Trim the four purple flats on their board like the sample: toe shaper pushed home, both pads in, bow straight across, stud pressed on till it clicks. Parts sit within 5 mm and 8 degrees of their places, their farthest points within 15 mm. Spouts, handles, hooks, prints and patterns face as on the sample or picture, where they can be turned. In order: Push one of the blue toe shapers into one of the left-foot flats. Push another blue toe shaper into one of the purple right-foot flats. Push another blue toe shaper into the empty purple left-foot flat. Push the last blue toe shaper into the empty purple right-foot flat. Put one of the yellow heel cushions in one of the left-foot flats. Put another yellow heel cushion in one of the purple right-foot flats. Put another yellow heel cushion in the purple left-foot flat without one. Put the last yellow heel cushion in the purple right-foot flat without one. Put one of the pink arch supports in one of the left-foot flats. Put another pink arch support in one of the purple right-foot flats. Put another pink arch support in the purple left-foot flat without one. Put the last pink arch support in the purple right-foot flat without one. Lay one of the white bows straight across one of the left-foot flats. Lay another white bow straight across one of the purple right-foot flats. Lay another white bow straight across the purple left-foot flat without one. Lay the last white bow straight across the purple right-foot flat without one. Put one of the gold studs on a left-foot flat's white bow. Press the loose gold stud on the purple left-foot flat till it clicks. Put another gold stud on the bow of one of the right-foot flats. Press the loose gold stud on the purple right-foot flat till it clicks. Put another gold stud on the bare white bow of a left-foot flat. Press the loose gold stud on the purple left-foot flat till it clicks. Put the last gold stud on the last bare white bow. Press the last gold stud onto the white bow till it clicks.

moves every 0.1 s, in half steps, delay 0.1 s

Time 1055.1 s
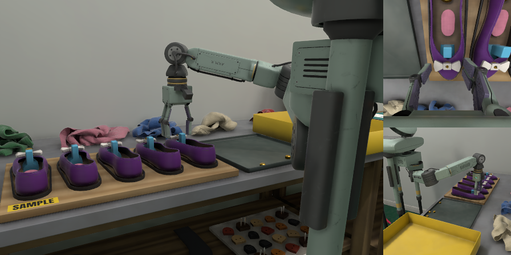C511 R489553497500600500412500452066e574513476

R534458497500502500461
R564472494500506500500e562468478
R590490494500508500500e589464467
R608502492500510500500e601482464
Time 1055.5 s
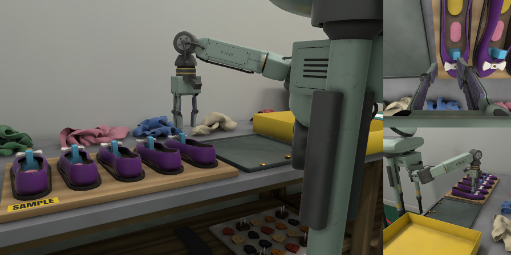C511 R501547496500600500411500455033e586507472

R612508491500510500500e603502462
R614510491498510500500
R616510491498510500500
R614510491498510500500
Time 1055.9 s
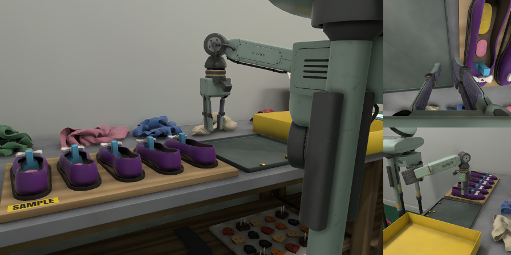C511 R524549494499600500408500461027e607509463

R614512491500510498500e590498435
R614512491500510498500e583482424
R616512491500510498500e581492420
R616512491498510500500
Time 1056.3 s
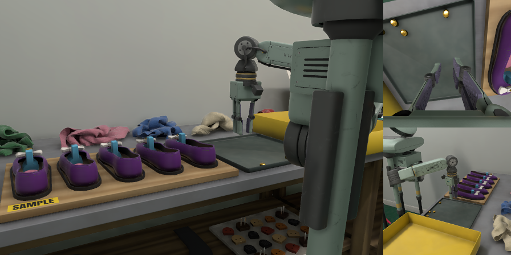C511 R548551492500600501405500468027e625508449

R616510491498510500500
R614510491498510498500e559500418
R615510489500510498500e552486409
R614510491500510498500e544494415
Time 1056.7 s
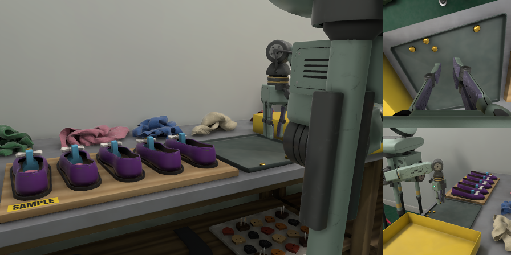C511 R572553490500600500403500475027e639510431

R608512492500508500500e539514426
R588518498500508500500
R566526502500506498500
R535532509
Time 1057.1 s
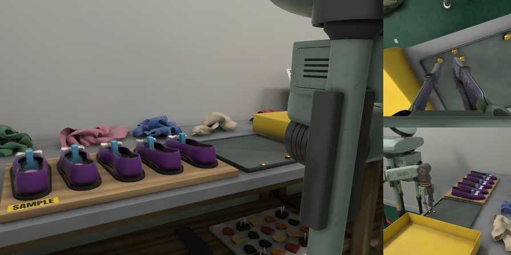C511 R591557489499600500402499480027e645513419

R513532513
R501520510
hold
hold
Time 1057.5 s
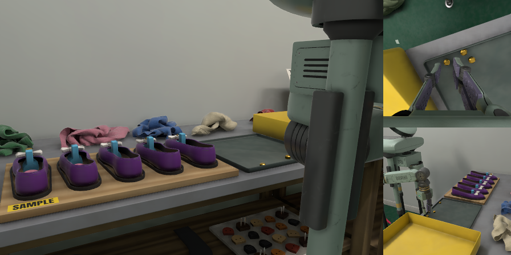C511 R592561491500600500402500481027e645516419

hold
R500500500
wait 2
R500504502
R499508506
R499514510
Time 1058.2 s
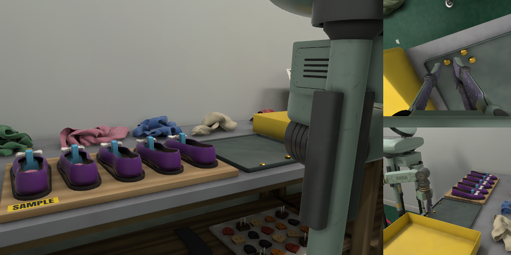C511 R592562491500600500402500480027e645516420

R499516508
R500522504
R500524502
R500522502
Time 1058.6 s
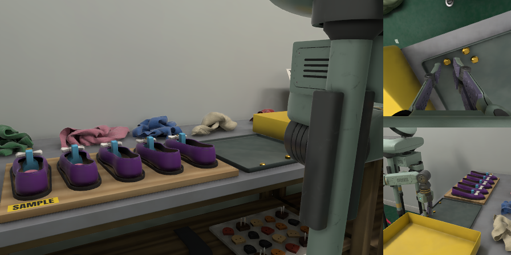C511 R592566493500600500402500480027e645518421

R500516500500502500484
R500510500
R500506500500500500500
R500502500
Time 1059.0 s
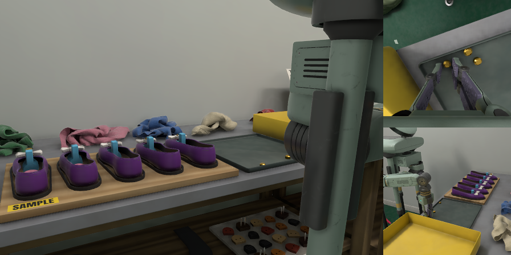C511 R592569493500600500402500481016e646519421

hold
hold
R500500500500500500494
hold
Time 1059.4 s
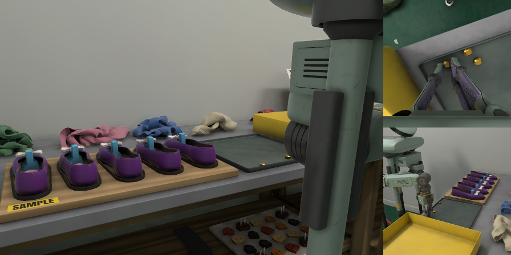C511 R592569493500600500402500481016e646519421

hold
R500484500
R496468498
R482460496
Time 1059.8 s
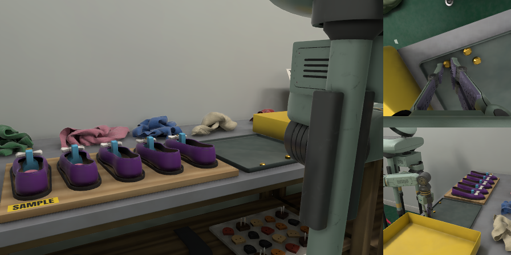C511 R592566492500600500402500481016e645518421

R459464492
R430472486
R404478481
R394482480
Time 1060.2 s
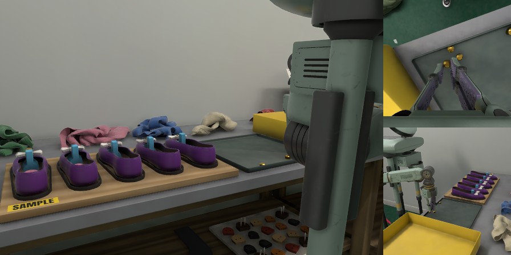C511 R579559490501600500402501481016e642513427

R387482478
R385482479e453464559
R387482478e449464557
R387482478e441466560
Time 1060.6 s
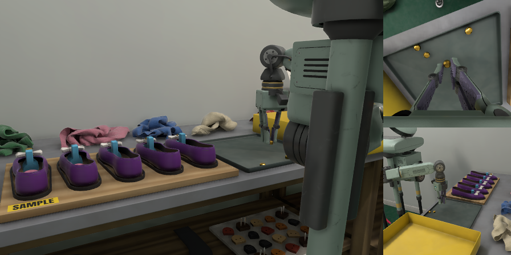C511 R556556485501600500402501481016e632506439

R389482478e437468558
R389482478e431474561
R385482479e425498573
R385482479e418502570
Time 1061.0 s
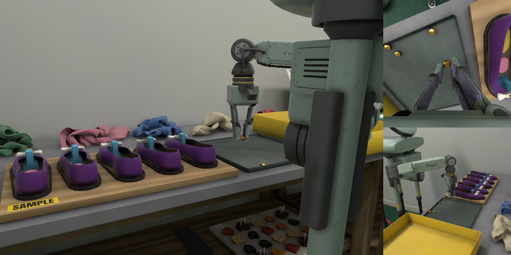C511 R533552481501600500402501481016e617501453

R387484478
R387484478
R387486478e403504555
R387488478e398510552
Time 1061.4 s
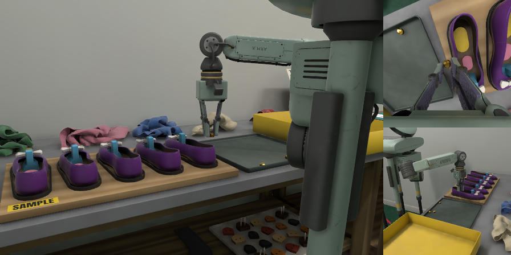C511 R509549476501600500402501481016e597499465

R389492478e397500538
R387490477
R387492477
R387492478e391506518
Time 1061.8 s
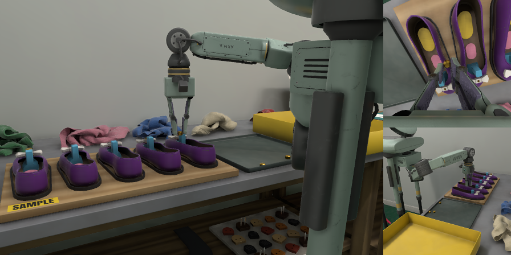C511 R486547472501600499402501481016e575498471

R388492480e389520517
R390494480e388516507
R385494479
R387494477
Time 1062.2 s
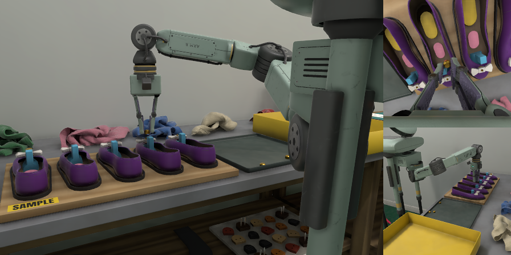C511 R463545467501600499402501481016e551500472

R385494477
R387494478
R386494481
R390494480
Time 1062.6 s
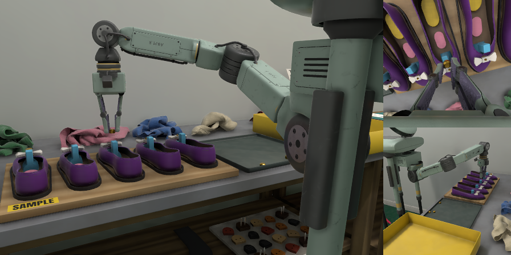C511 R439544463501600499402501481016e527501466

R392496480
R408506487
R433516496
R463526508
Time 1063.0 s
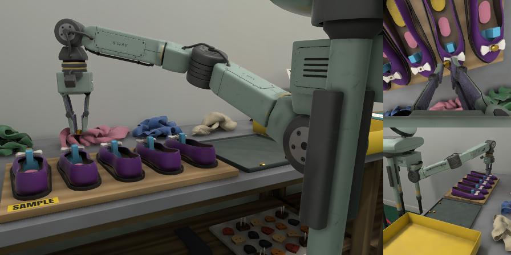C511 R420545459501600499402501481016e507504454

R483530512
R495522511
R498508504
hold
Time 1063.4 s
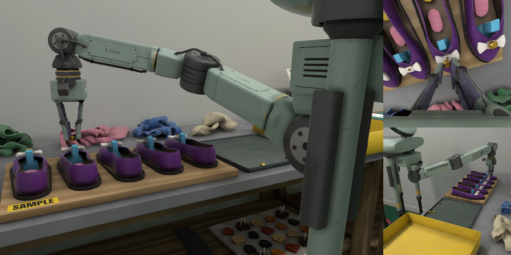C511 R418549461500600500402500481016e506506454

hold
hold
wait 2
R502506496
R503514490
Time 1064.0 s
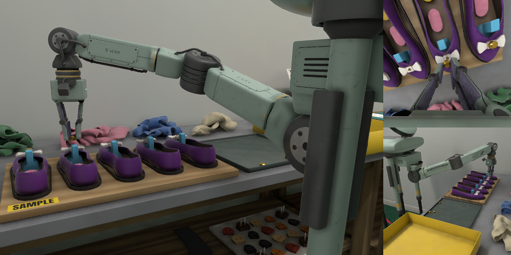C511 R418549461500600500402500481016e506506454

R501518492
R500516496
R500514500
R500512500
